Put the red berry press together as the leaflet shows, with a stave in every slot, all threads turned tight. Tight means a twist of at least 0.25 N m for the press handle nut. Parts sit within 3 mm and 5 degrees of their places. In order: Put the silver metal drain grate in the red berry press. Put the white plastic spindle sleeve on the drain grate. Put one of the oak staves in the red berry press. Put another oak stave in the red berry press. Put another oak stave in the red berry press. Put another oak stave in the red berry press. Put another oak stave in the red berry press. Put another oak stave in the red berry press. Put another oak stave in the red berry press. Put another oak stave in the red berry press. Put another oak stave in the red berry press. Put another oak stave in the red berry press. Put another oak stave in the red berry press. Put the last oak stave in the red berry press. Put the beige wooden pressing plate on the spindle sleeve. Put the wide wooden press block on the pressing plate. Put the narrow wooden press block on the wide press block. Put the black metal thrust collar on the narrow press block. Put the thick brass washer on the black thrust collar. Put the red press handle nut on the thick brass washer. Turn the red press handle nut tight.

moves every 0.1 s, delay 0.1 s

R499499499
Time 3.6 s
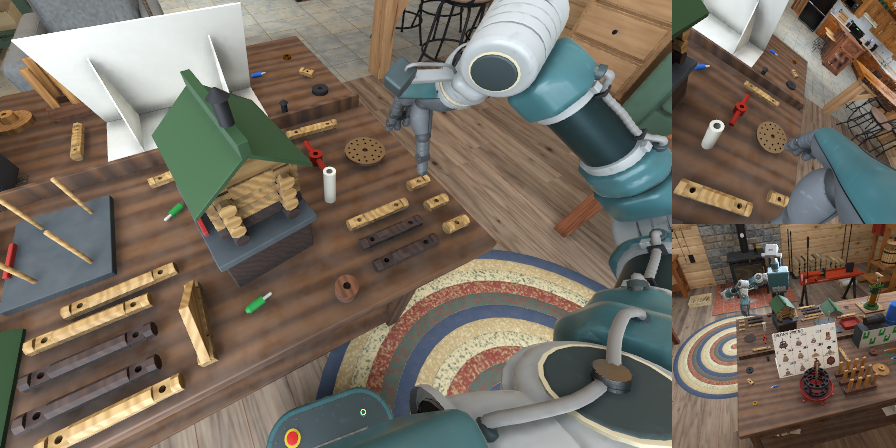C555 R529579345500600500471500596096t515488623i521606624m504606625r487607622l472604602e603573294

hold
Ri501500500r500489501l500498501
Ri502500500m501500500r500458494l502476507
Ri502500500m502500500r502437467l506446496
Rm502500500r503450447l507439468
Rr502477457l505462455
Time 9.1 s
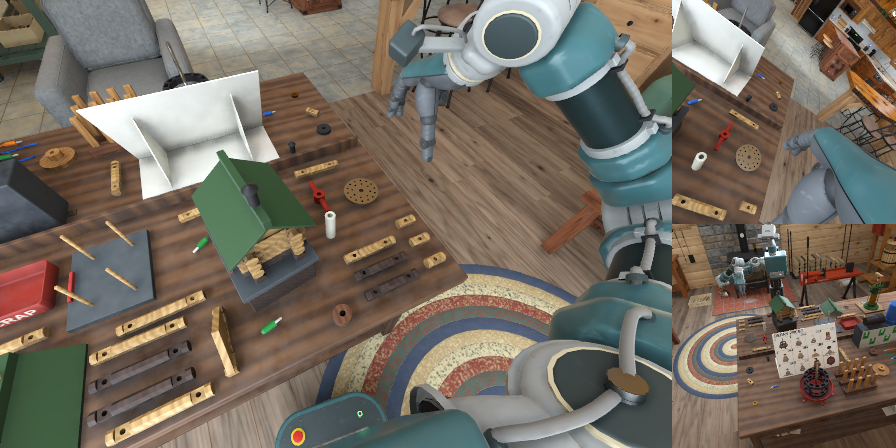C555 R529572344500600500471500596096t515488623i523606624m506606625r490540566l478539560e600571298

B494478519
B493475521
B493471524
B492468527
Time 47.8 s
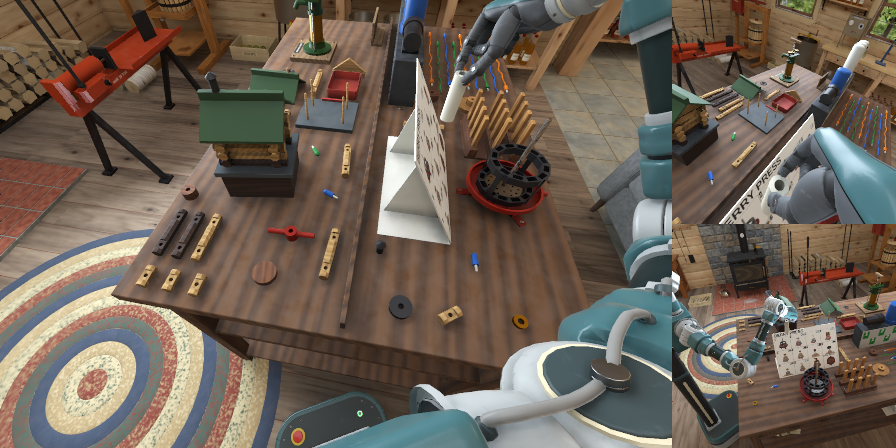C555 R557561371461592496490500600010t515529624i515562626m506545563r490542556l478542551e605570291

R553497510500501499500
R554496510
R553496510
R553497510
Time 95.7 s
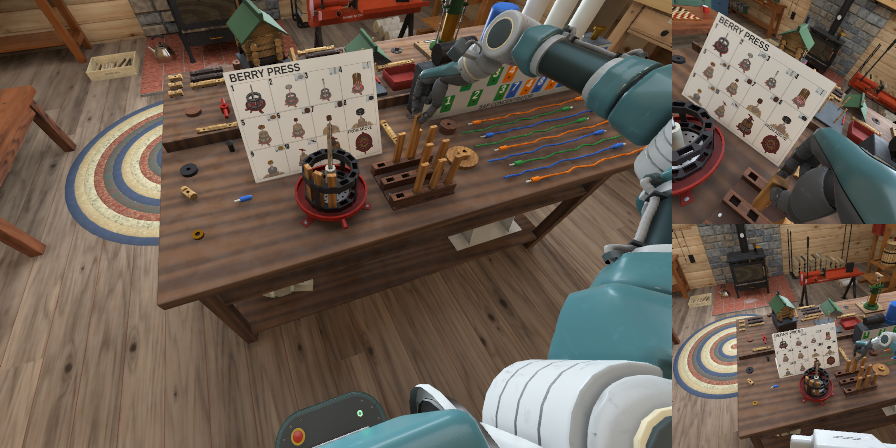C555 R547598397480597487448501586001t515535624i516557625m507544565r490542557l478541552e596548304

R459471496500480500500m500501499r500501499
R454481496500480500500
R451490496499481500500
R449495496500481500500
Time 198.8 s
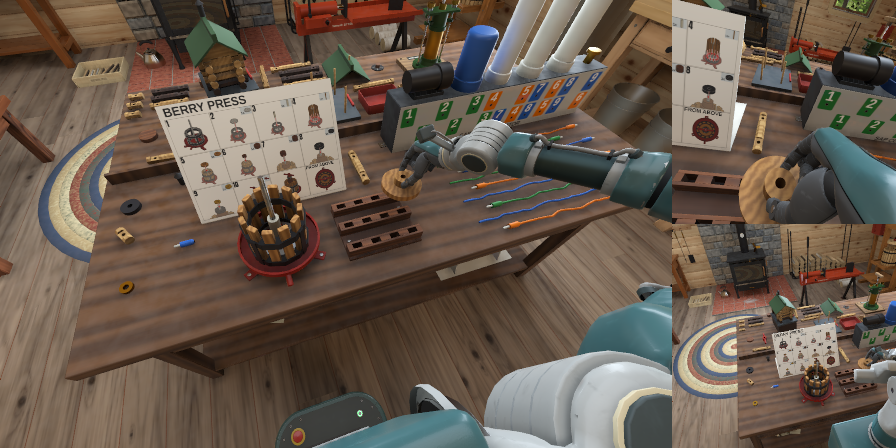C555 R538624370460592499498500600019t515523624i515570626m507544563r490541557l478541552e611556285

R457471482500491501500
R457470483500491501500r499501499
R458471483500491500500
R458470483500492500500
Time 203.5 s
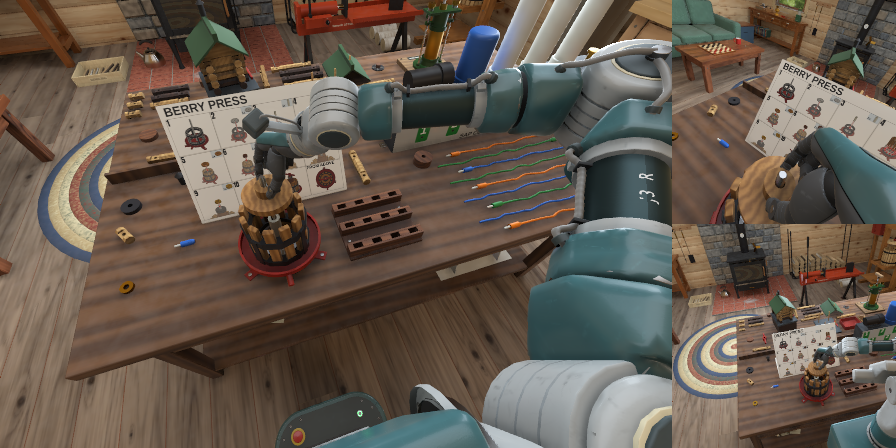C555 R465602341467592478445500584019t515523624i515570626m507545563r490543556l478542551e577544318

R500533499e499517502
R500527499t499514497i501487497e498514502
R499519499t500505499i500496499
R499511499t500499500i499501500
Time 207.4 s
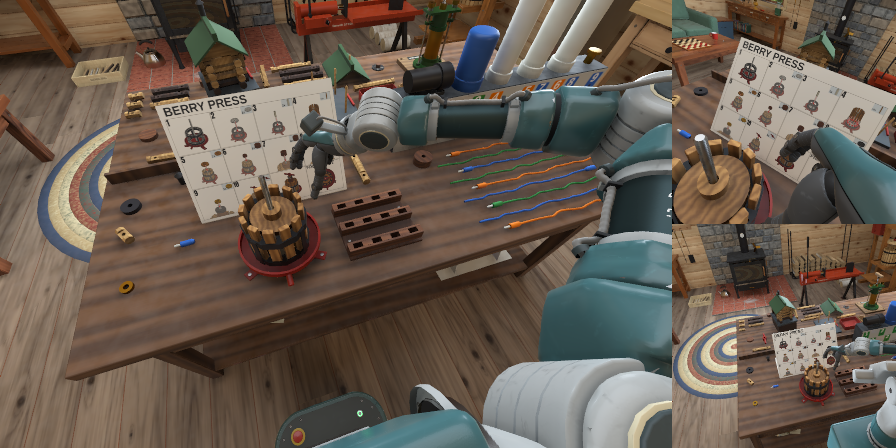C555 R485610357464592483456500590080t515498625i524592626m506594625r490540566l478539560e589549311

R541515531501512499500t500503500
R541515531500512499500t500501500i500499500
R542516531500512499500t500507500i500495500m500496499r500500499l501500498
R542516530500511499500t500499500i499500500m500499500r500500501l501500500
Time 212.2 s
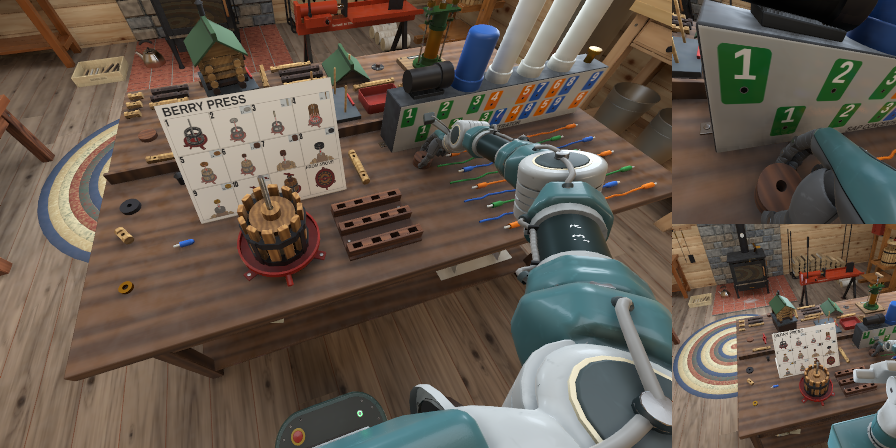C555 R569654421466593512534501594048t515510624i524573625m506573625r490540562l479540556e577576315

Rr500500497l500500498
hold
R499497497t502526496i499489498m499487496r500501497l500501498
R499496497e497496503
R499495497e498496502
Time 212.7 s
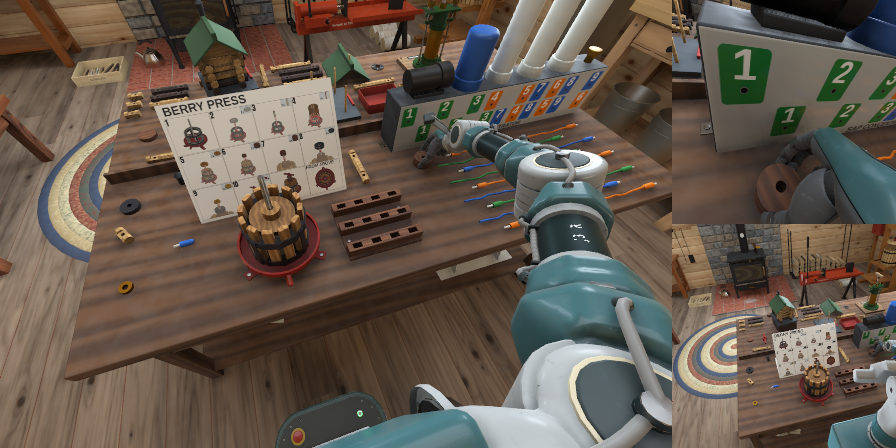C555 R569653420466593512534501594048t515509624i524572626m506572625r490541558l479540553e577576314

R498495498r500501499l500501498e498499500
R497494496e502498499
R492485493500499499500e510487497
R485475487500498499500r499501499
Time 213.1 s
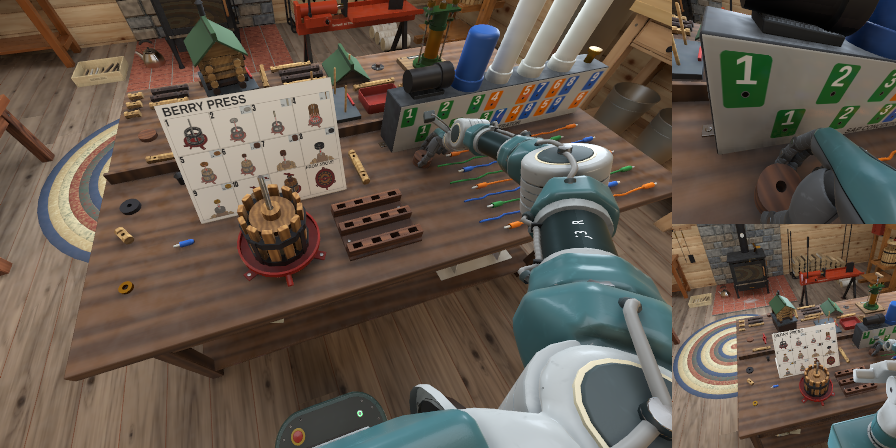C555 R568652420466593512534501594048t515510624i525572626m506572625r490542557l478541551e578574315

R474471479500495500500
R465472471500493500500
R459473467500492500500
R458473467500491501500
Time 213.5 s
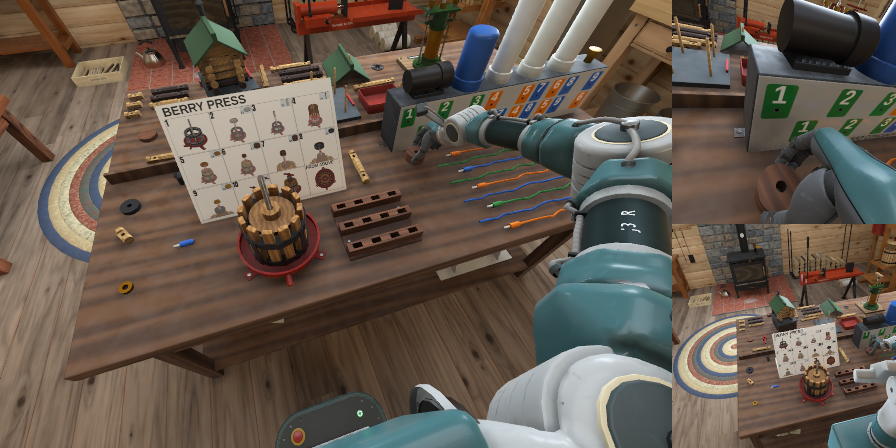C555 R557641412466594510527500596048t515510624i525572626m506572625r490542556l478541551e587561311

R458473468500491501500e514483490
R459473468499492500500
R459473468499492500500
R459474469499491500500
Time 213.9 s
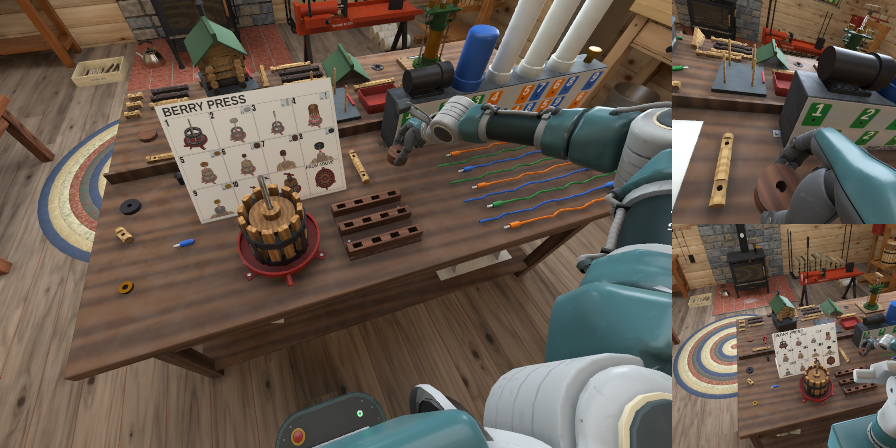C555 R540629399465594505515500599047t515510624i525572626m506572625r490542556l478541551e594553306

R459474469500491500500
R459474469500491500500e502489497
R459473469500491501500
R459473469499491500500
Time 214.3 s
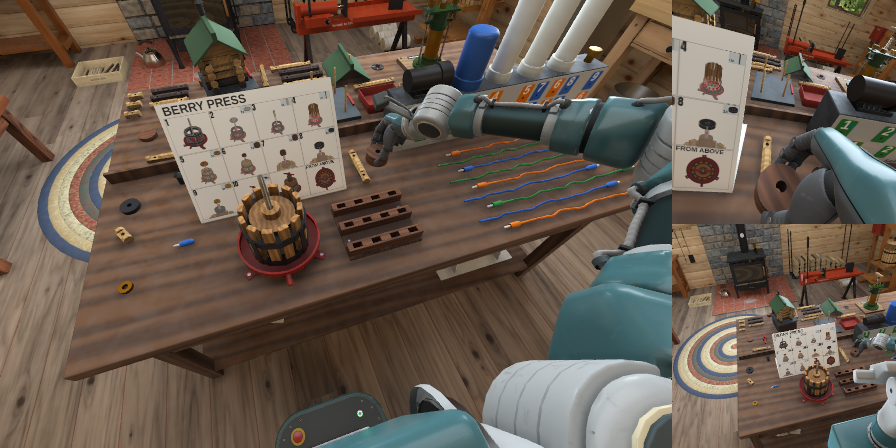C555 R523618387465594501503499600047t515510624i525572626m506572625r490542556l478541551e596549304

R459473469499491500500
R459473469500491500500
R459473469500492501500e492488506
R459473469500492500500e489486508
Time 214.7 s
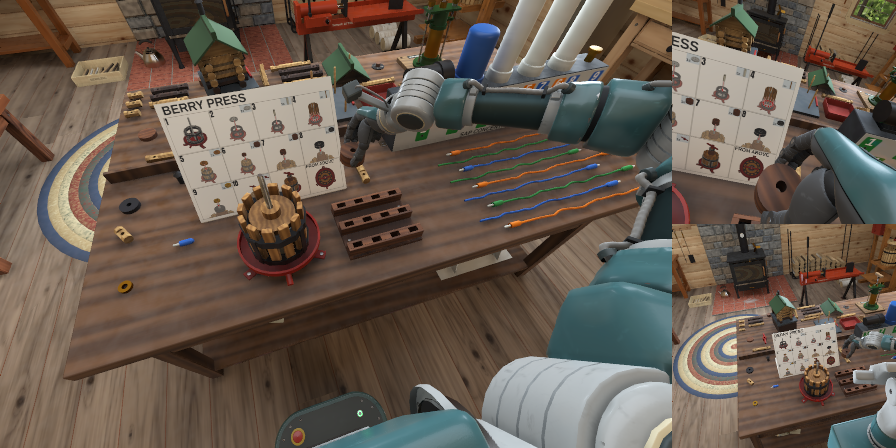C555 R506607374465594497490500600047t515510624i525572626m506572625r490542556l478541551e595545305

R459473469499491500500e487486509
R460474469499491500500e486487509
R460473470500491500500e483486510
R460473469500492500500e482485510
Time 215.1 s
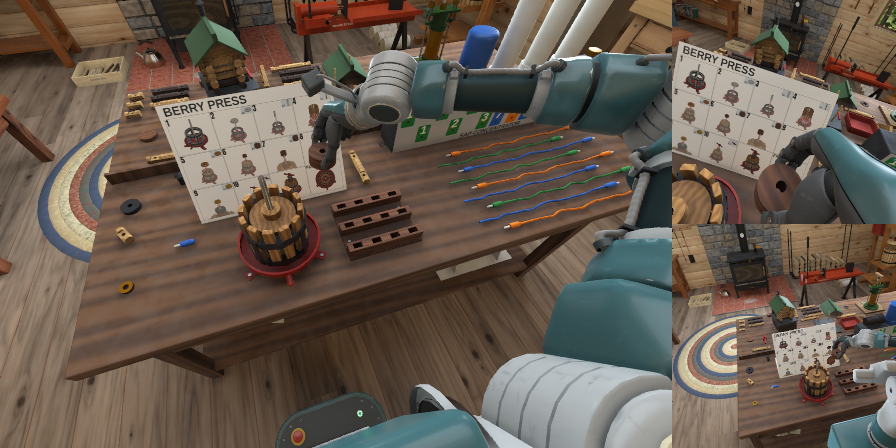C555 R490597361466594492478500598047t515510624i525572626m506572625r490542556l478541551e590540309

R459473469500492500500e479486511
R459474469500491500500i498489497m500486495r500501499e478483510
R459475469500491500500
R462480470500492500500
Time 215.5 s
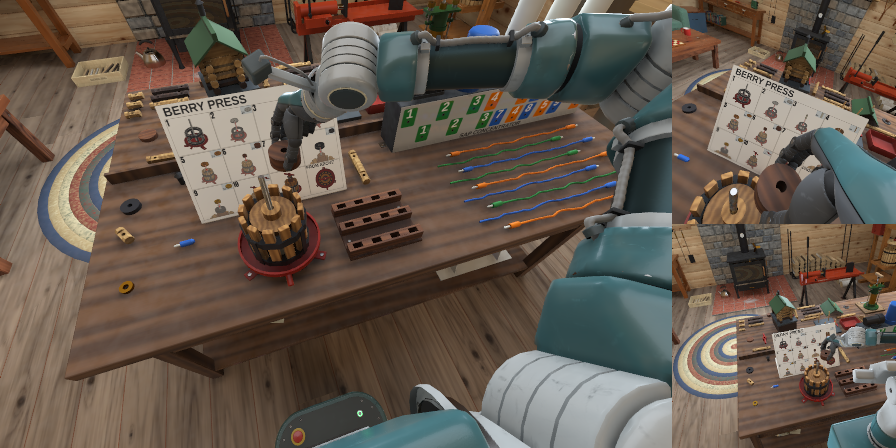C555 R473586349467594488466500594047t515510624i524572625m506572625r490543556l478541551e580533313

R472497478500493501500
R485513488499495501500
R495514495
hold
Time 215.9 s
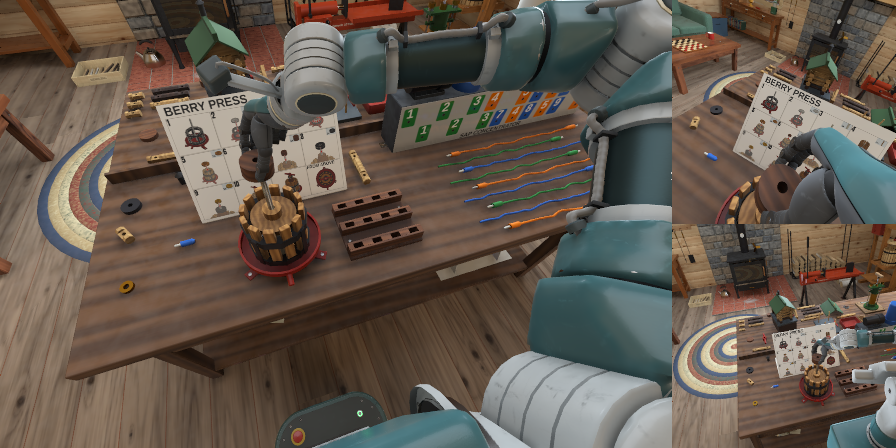C555 R464586342468593484458501591047t516510624i524571625m506572625r490543556l478542551e573531317

hold
hold
hold
hold
R499500500
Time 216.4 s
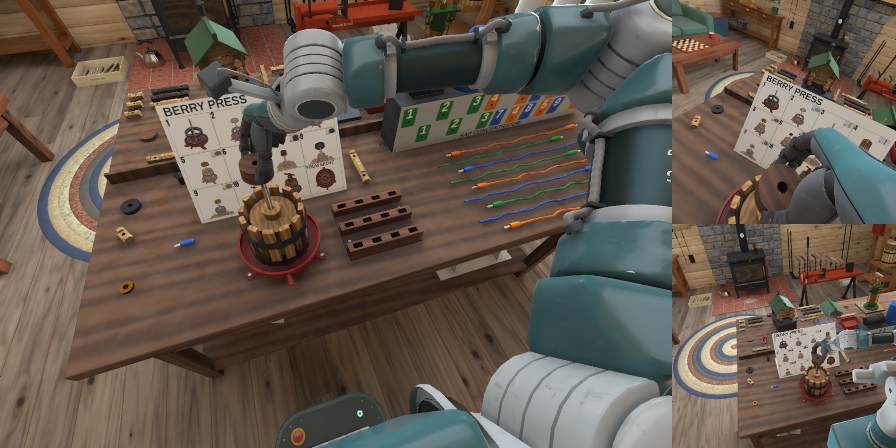C555 R463586341468593484458501591047t516510624i524571625m506572625r490543556l478542551e572532318

R500501501
hold
hold
hold
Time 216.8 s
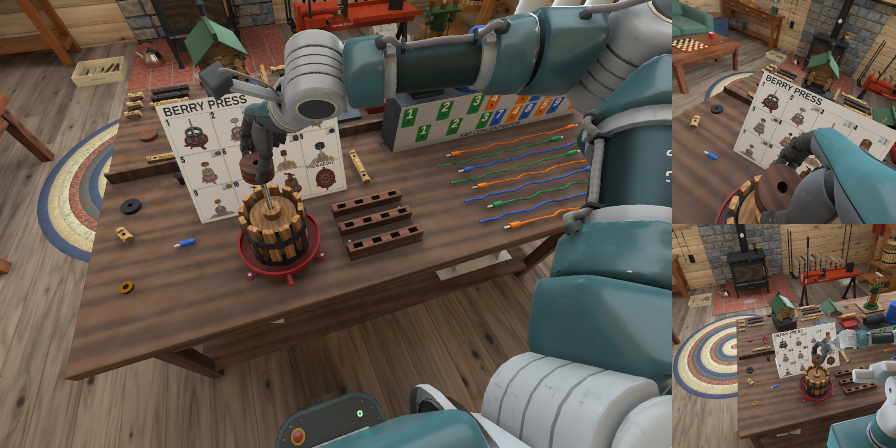C555 R464587342468593484458501591047t516510624i524571625m506572625r490543556l478542551e572532317

R499500499502500497500
R499501499504500495500
R498502499504500494500t500526496i498490498m500486495
R498502498503500495500e493493501
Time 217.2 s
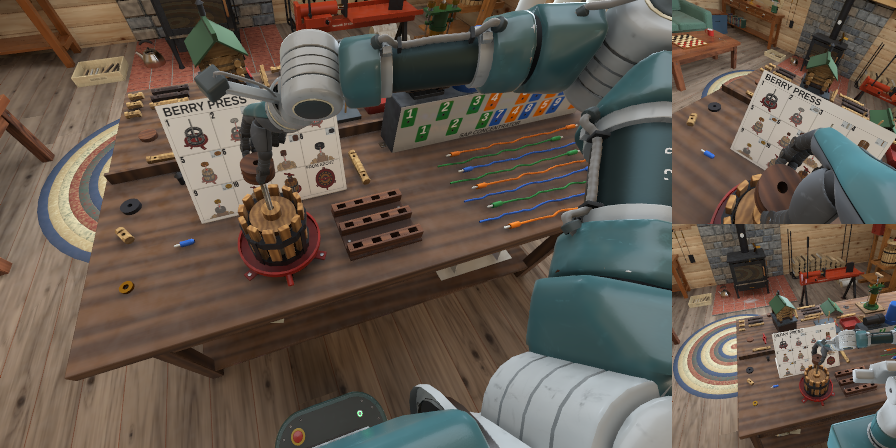C555 R464587342471595487458500591047t516510624i524571625m506572625r490543556l478542551e571531318

R499502499
R499502498
R500503499
R500503499
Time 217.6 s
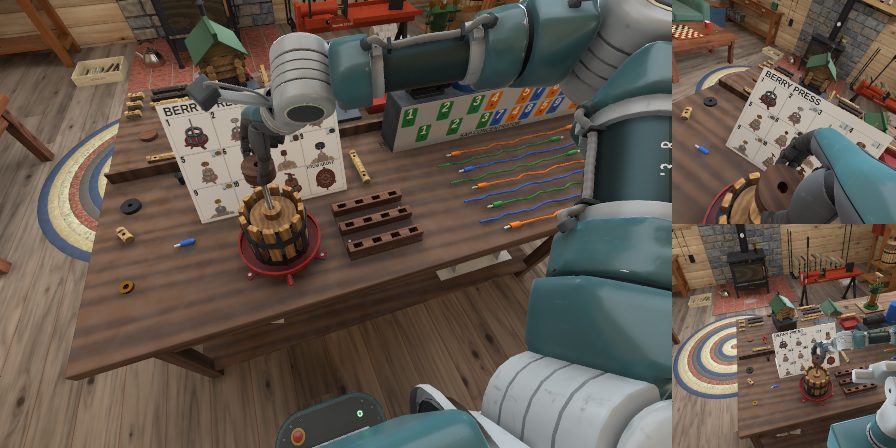C555 R464588342475596489458499591047t515510624i524571625m506572625r490543556l478542551e569529318

R499505499
R499505498
R499504498
hold
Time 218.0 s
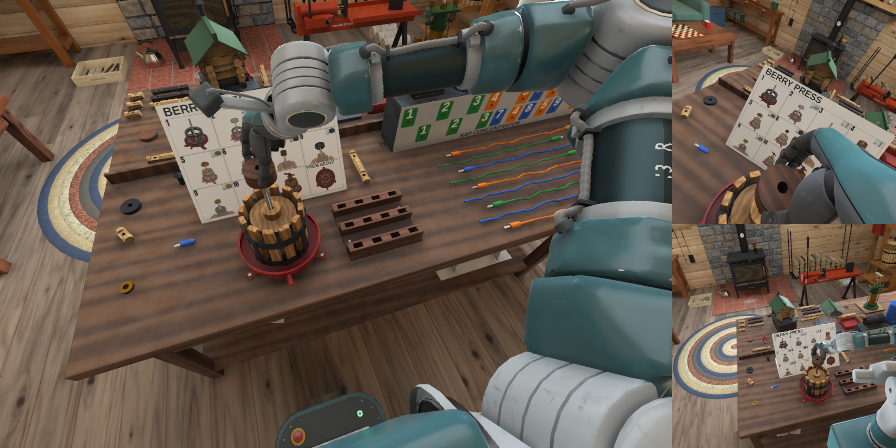C555 R464590342475596489458499591047t515510624i524571625m506572625r490543556l478541551e569530319

hold
hold
R499511498
R499523499t500525497
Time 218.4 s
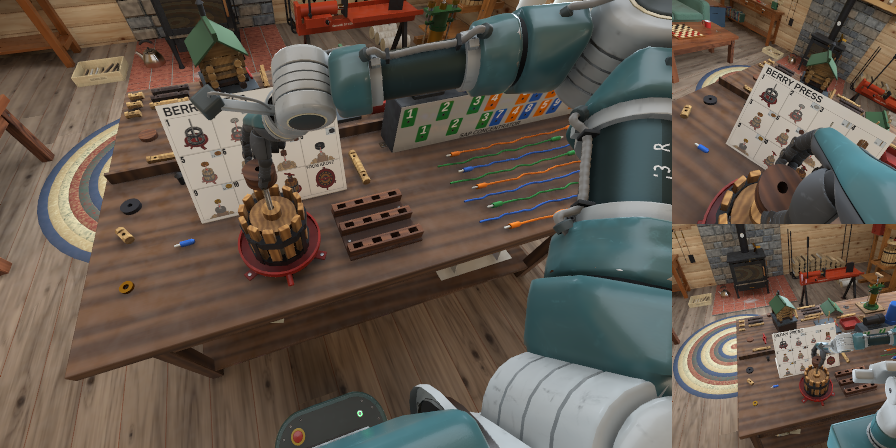C555 R464591342475596489458499591047t515510624i524571625m506572625r490543556l478542551e569531319

R500533499e497516505
R500535499e497517505
R499533498e497517505
R499527499t500520498i499493499m500489497
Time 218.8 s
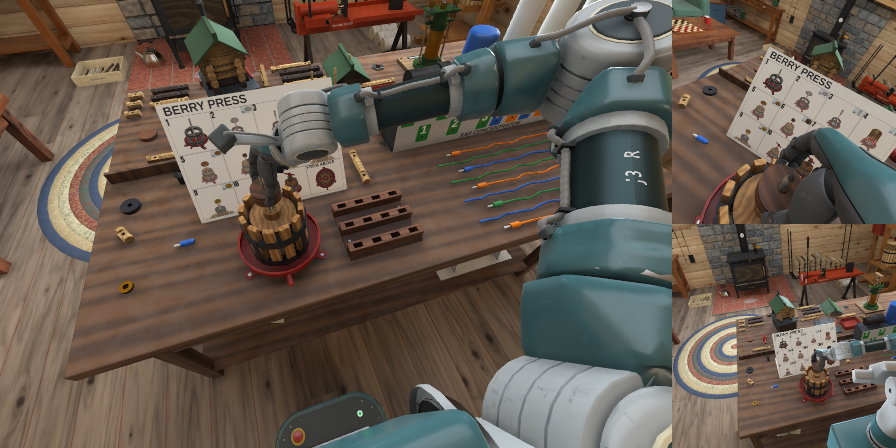C555 R464604342475596489458500591047t515509624i524571625m506572625r490543556l478542551e568536321

R499518499t500507500i500498500m500496499
R500511498t500499500i500501500m500501500
R500505498t500499500i500501500m500501500
Rt500499500i500502500m500502500
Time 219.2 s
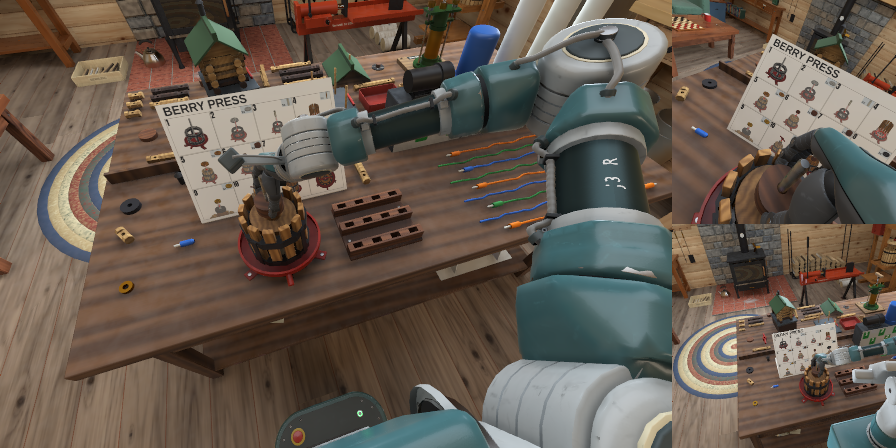C555 R464612342475596489458500591050t515508625i524572625m506573625r490543556l478542551e567541322

Rt500498500i500502500m500502500
Rt500495500i500507500m500507500r500499501l500499501
Ri500511500m500511500r500499502
Rt500499500i500510500m500509500r500498506l500499504
R499498499t500503500r500499504l501499504
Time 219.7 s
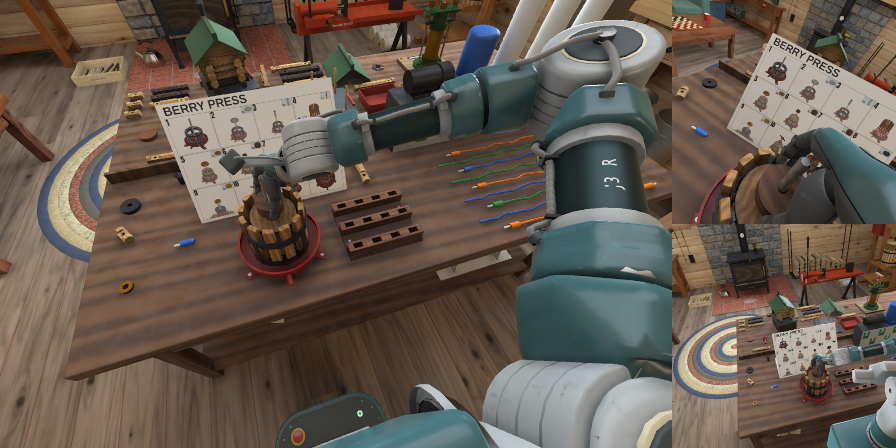C555 R464612342475596489458499591062t515503625i524579626m506581626r490542557l478541551e567542322

R499487499t500505500r500497504l501499506
R499472499r500498503
R499457498r500499503l500499504e504474493
R499449498l500500502
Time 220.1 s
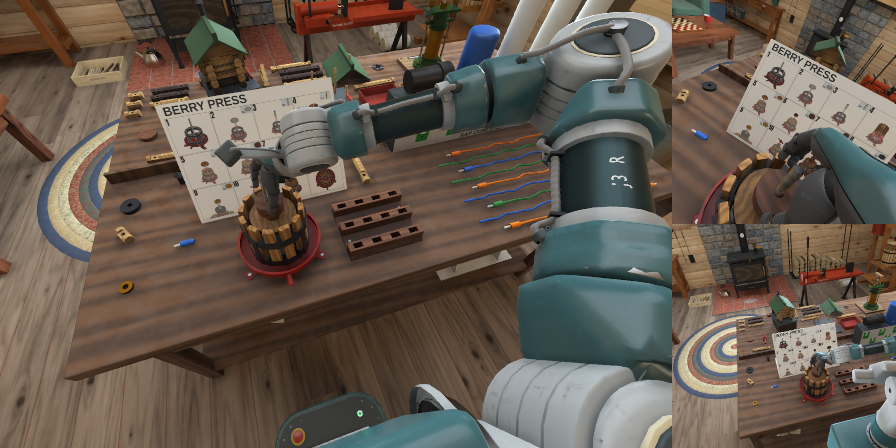C555 R464606342475596489458499591063t515507625i524585626m506585625r490539562l479539557e567539321

R499444498r500500502
R499445498r500501502
R499452499e502478491
R499464499e501482493
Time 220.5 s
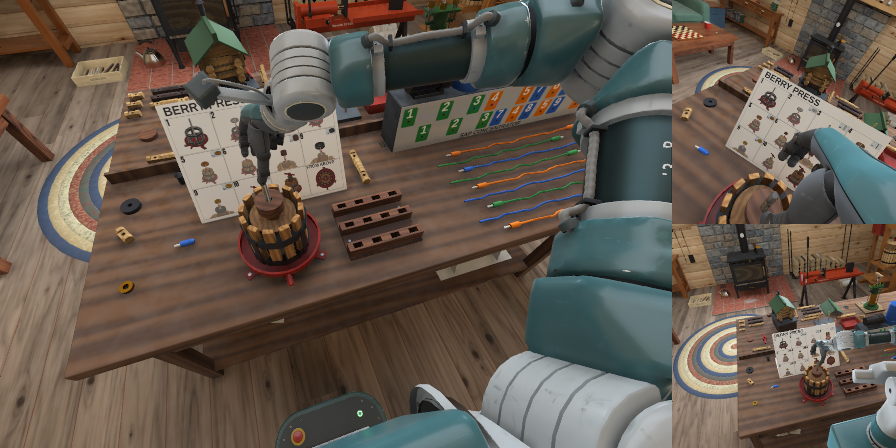C555 R464584342475596489458499591063t515508625i524585626m506585625r490539565l478539559e569528318

R499479498
R499492498
hold
hold
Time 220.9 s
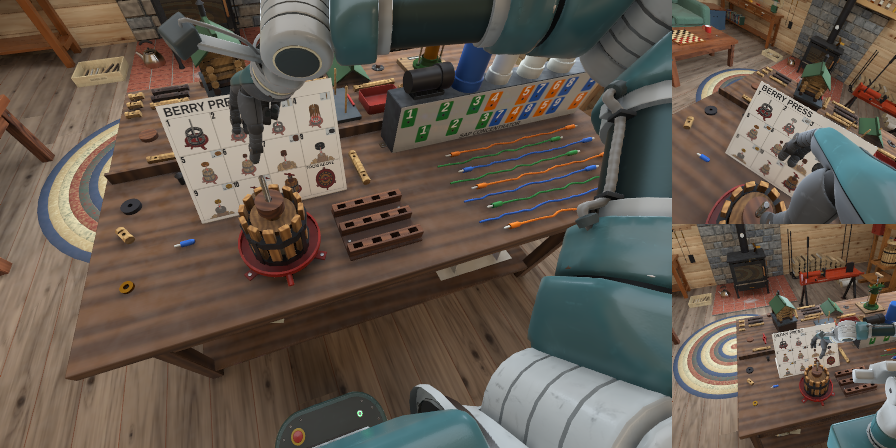C555 R464575342475596489458499591063t515508625i524585626m506585625r490540566l478539559e569523316

hold
B500503499
B499511497
B499521494
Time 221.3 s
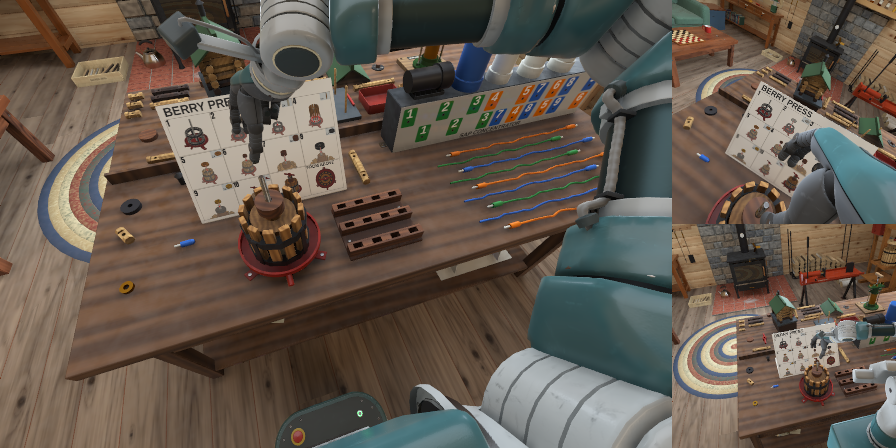C555 R463575342475596489458499591063t515508625i524585626m506585625r490540566l478539559e569523316

B498530491
B498539488
B497546486
B497553484
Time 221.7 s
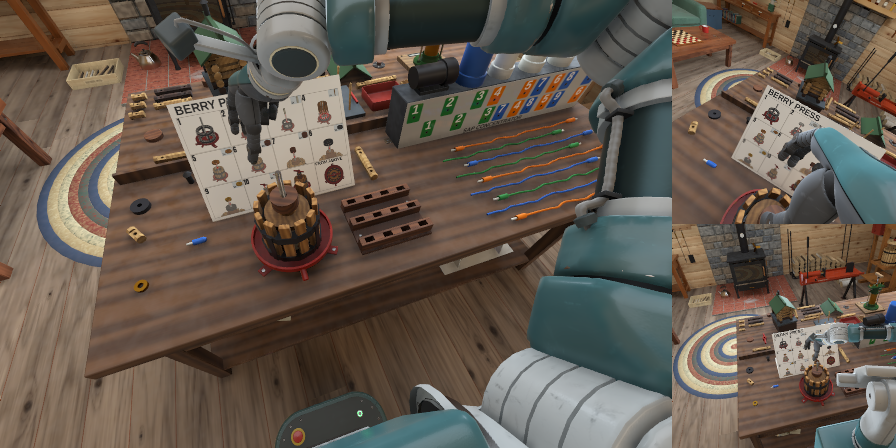C555 R463575342475596489458499591063t515508625i524585626m506585625r490540566l478539559e570523317

B497559482
B497564481
B497568480
B497570479
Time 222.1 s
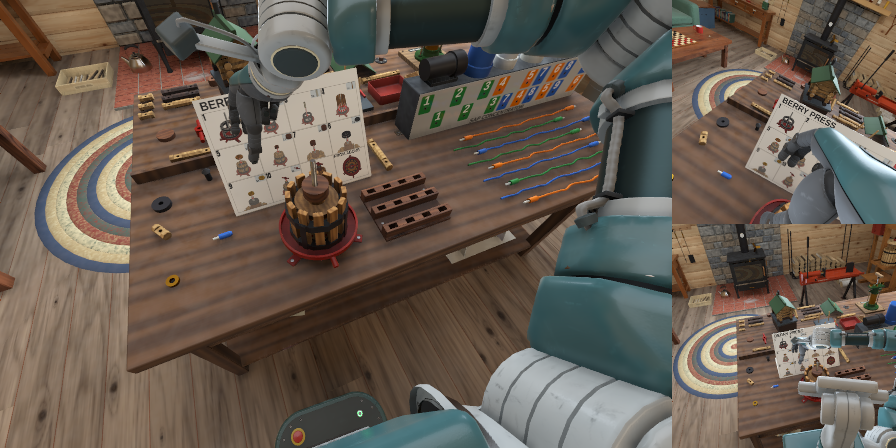C555 R463575342475596489458499591063t515508625i524585626m506585625r490540566l478539559e571523318

B497572478
B496572478
B496571478
B497568479
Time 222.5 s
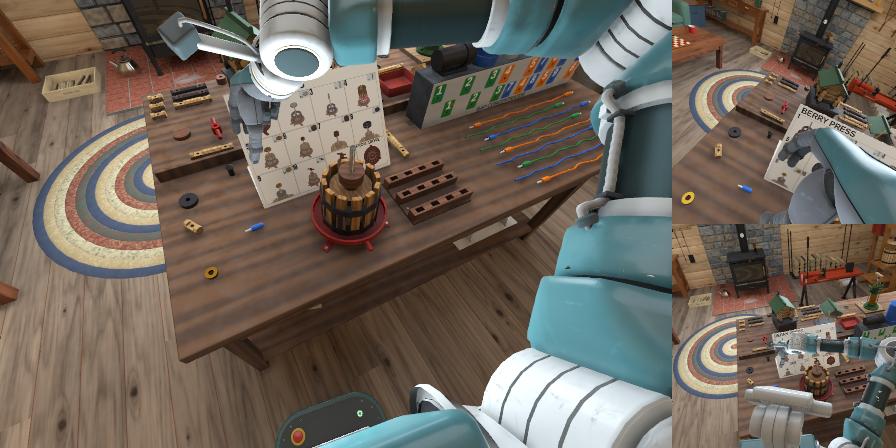C555 R463575342475596489458499591063t515508625i524585626m506585625r490540566l478539559e572523318

B497565480
B497560482
B497555483
B498548486
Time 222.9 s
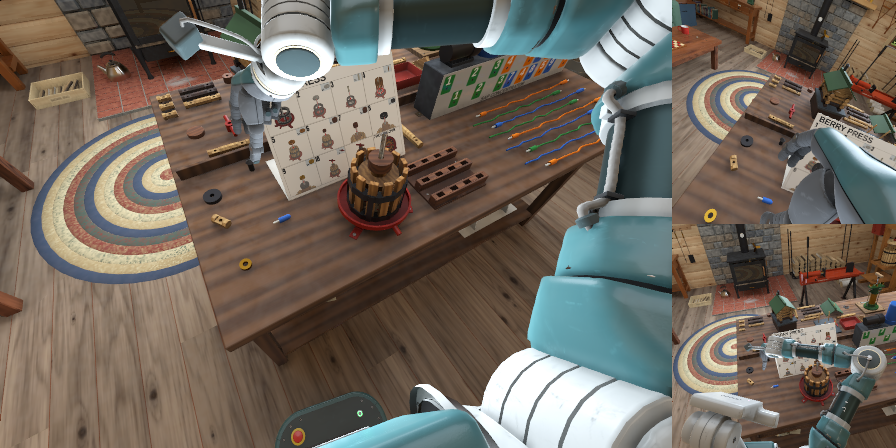C555 R464575342475596489458499591063t515508625i524585626m506585625r490540566l478539559e572523317

B498541488
B498532490
B498523492
B499514495
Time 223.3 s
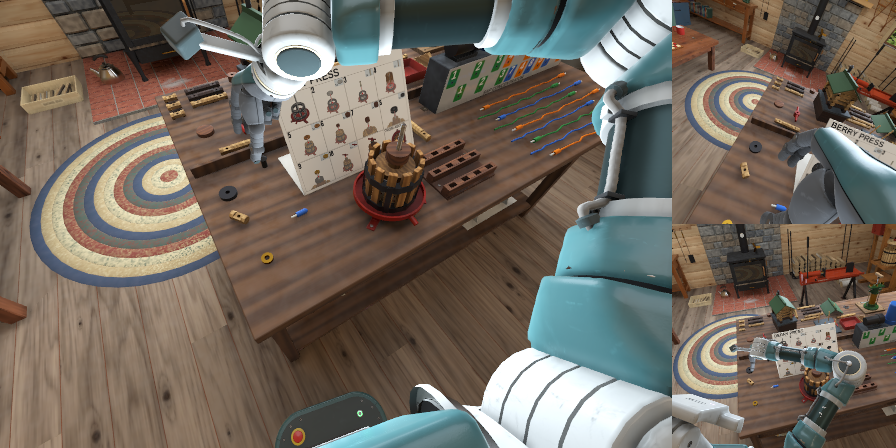C555 R464575342475596489458499591063t515508625i524585626m506585625r490540566l478539559e572523317

B500507498
B501508498
B501518495
B502533490
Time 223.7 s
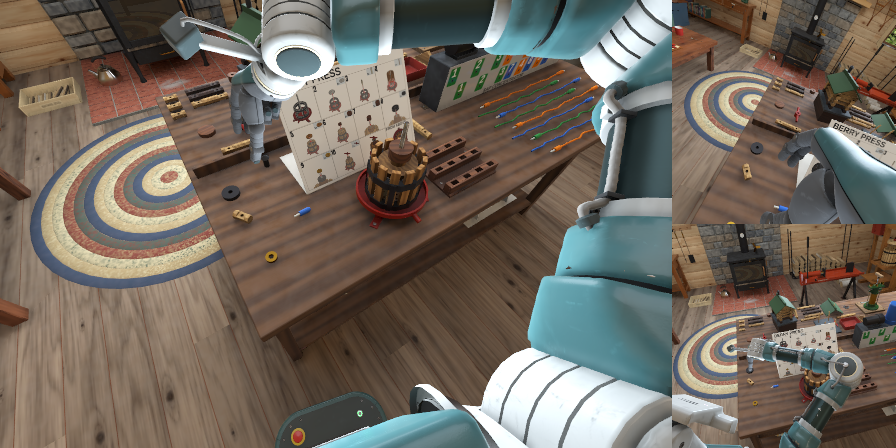C555 R464575342475596489458499591063t515508625i524585626m506585625r490540566l478539559e569523316

B504546486
B505556483
B506563482
B506566480
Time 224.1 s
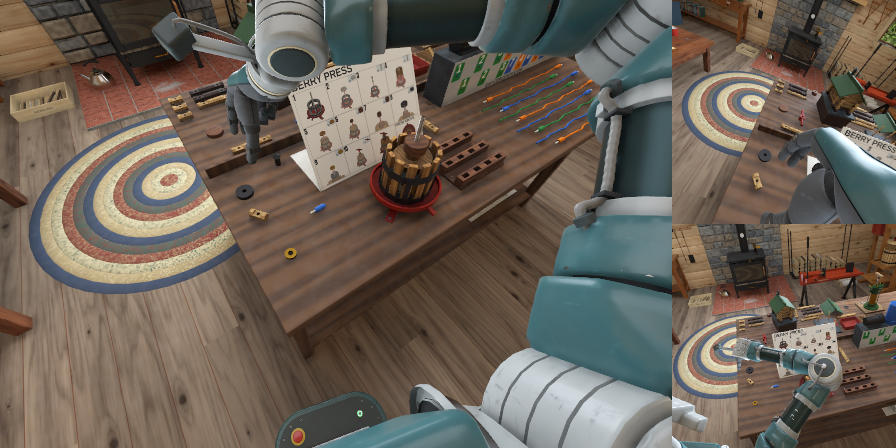C555 R463575342475596489458499591063t515508625i524585626m506585625r490540566l478539559e571523317

B506565480
B505562481
B505557483
B504549485
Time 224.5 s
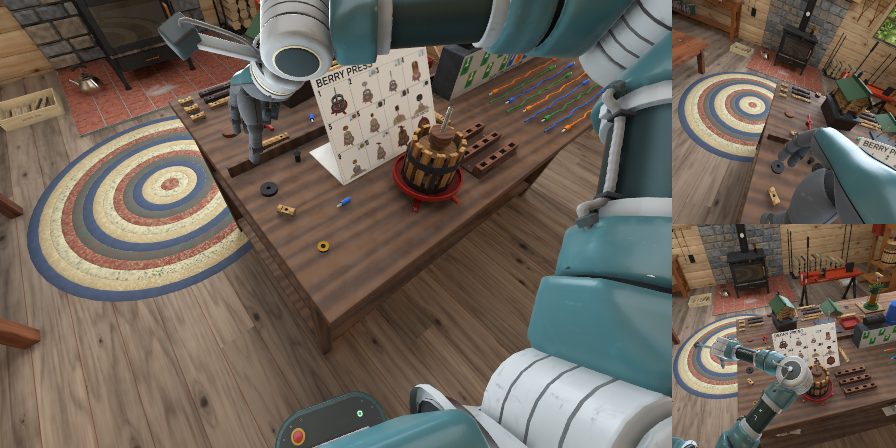C555 R464575342475596489458499591063t515508625i524585626m506585625r490540566l478539559e572523317

B504539488
B502527491
B501514495
B503506497
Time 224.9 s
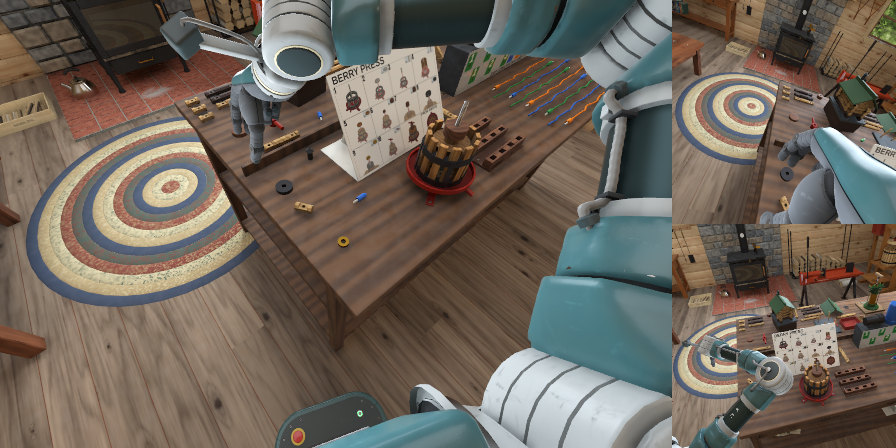C555 R464575342475596489458500591063t515508625i524585626m506585625r490540566l478539559e572523316

B509508496
B518518491
B528530487
B536539484
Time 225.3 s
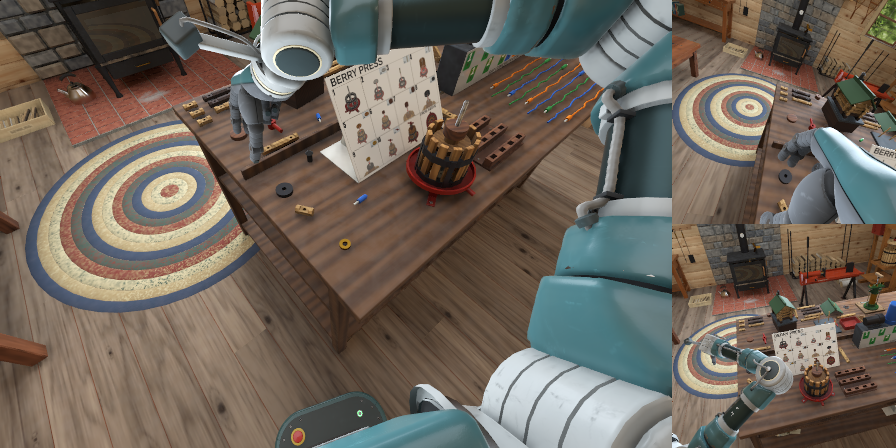C555 R463575343475596489458499591063t515508625i524585626m506585625r490540566l478539559e569523316

B541545481
B543548479
B544548478
B544546479
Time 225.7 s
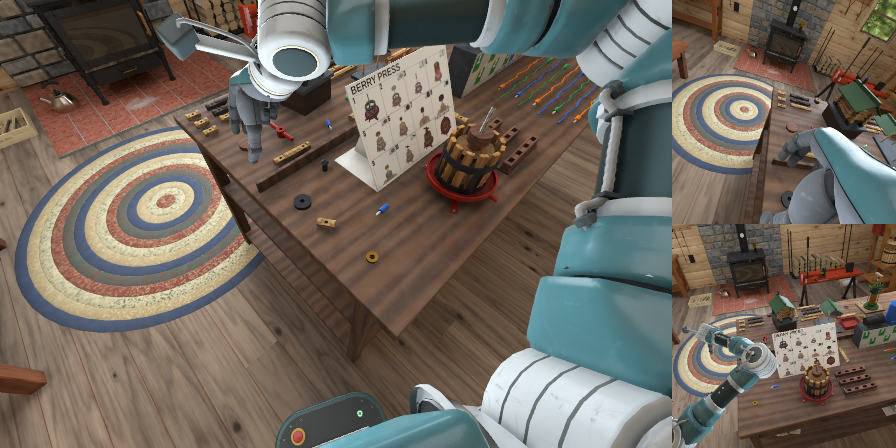C555 R463575342475596489458500591063t515508625i524585626m506585625r490540566l478539559e571523315

B541542480
B535537483
B528530486
B520521490
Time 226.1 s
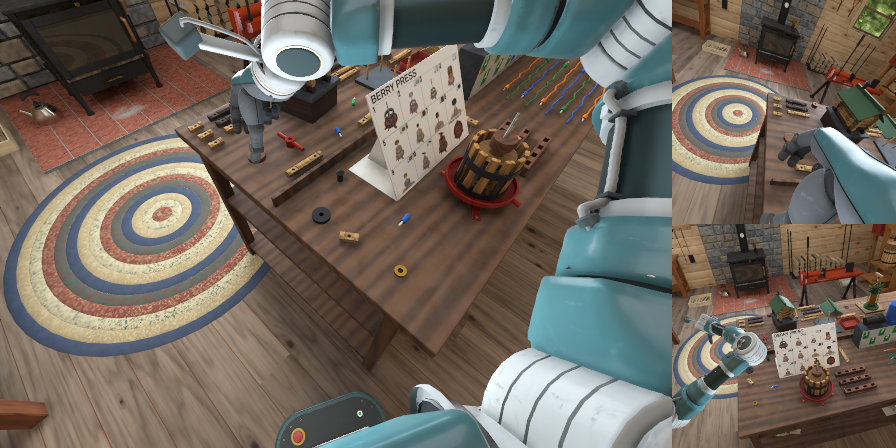C555 R464575342475596489458500591063t515508625i524585626m506585625r490540566l478539559e572523314

B510511494
B503504498
B503503499
B509506497
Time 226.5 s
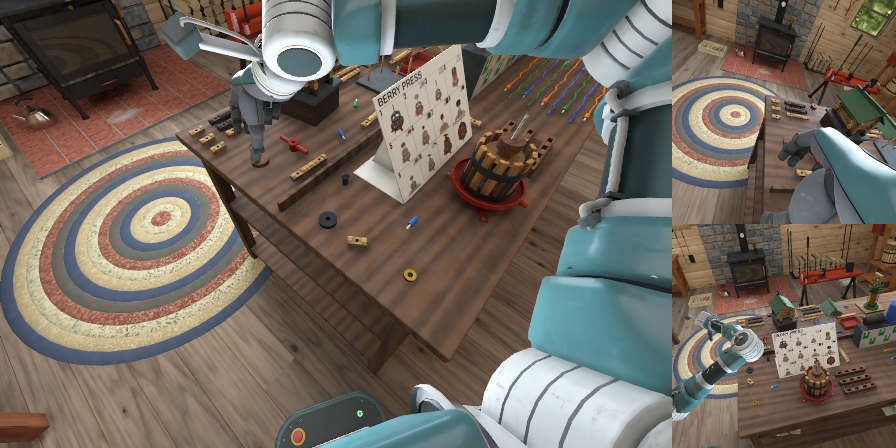C555 R464575342475596489458499591063t515508625i524585626m506585625r490540566l478539559e570523315

B515511495
B521515493
B525519491
B529522489
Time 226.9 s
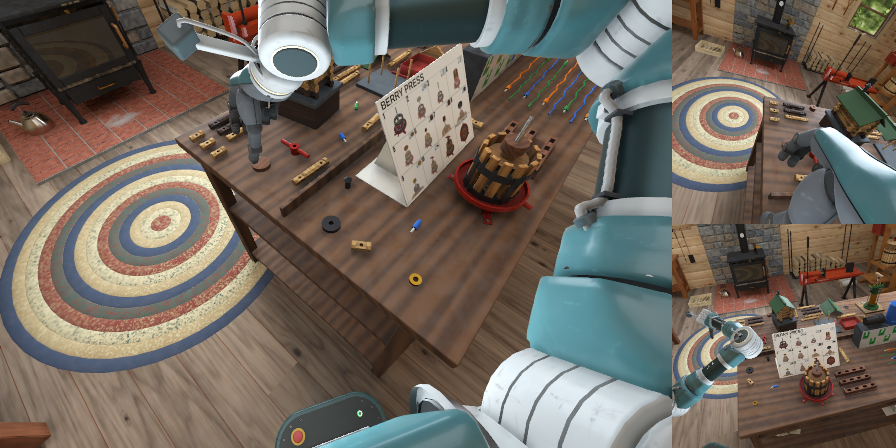C555 R463575343475596489458500591063t515508625i524585626m506585625r490540566l478539559e570523315

B533524488
B537526487
B541529485
B545532484
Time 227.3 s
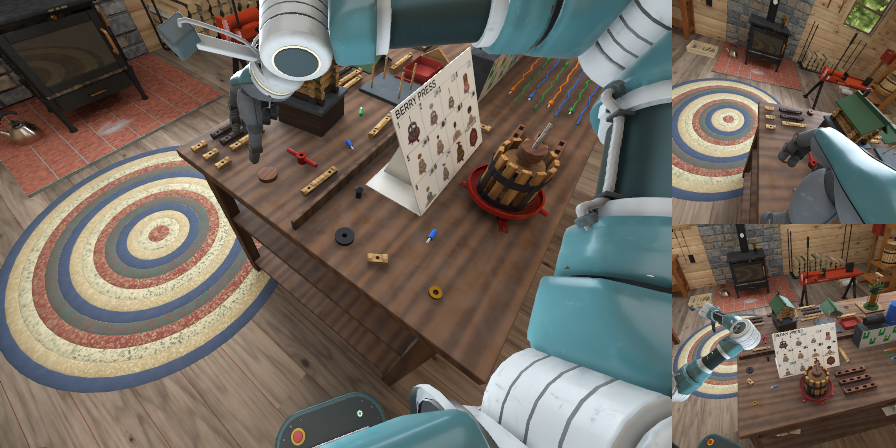C555 R463575342475596489458499591063t515508625i524585626m506585625r490540566l478539559e570523315

B548534483
B550536482
B552538481
B555539480
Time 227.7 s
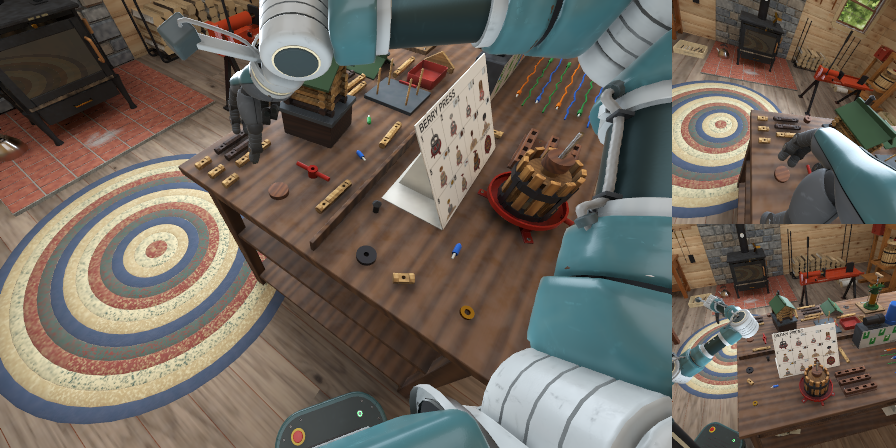C555 R463575342475596489458499591063t515508625i524585626m506585625r490540566l478539559e571523314

B557540480
B558540480
B558541480
B558541479
